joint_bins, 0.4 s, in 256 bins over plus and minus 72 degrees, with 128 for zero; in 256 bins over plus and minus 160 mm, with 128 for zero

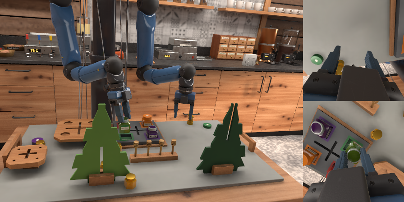R joints -36 10 102 3 -96 -7, 458 68 133, 20 21 -96, 69 -73 -1, 34. L joints 27 -4 114 -1 -109 -53, 373 370 98, 2 2 -100, -43 -90 -3, 62. Torso joints 725. Base. Camera 1350 -46 541, -91 23 -34, 22 97 8

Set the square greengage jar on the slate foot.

125 128 121 126 132 128 1 145 136 117 129 132 193 169 128 128 128 128
